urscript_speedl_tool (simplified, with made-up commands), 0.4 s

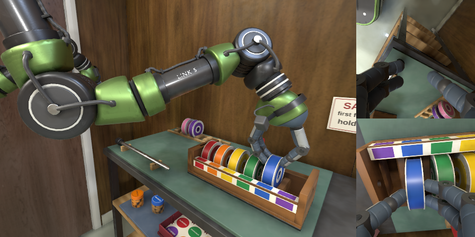R 217 178 363, 13 98 15, -71 -2 71, 19, tips 0 -18 145, 12 18 146, -12 17 146. L -327 112 744, 27 96 1, 27 -9 96, 30, tips 0 24 146, 12 -23 147, -12 -23 147. Base. Camera 1155, 0 24 97, 100 -1 0

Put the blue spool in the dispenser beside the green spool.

right: speedl(in_tool([0.005, -0.001, 0.015, 0.00, 0.00, 0.00]), a=5)
right: rq_move(248)
right: set_thumb([0.000, 0.000, 0.000])
right: set_index([0.000, 0.000, 0.000])
right: set_middle([0.000, 0.000, 0.000])
left: speedl(in_tool([0.000, 0.000, 0.000, 0.00, 0.00, 0.00]), a=5)
left: rq_move(194)
left: set_thumb([0.000, 0.000, 0.000])
left: set_index([0.000, 0.000, 0.000])
left: set_middle([0.000, 0.000, 0.000])
set_base([0.000, 0.000, 0.000])
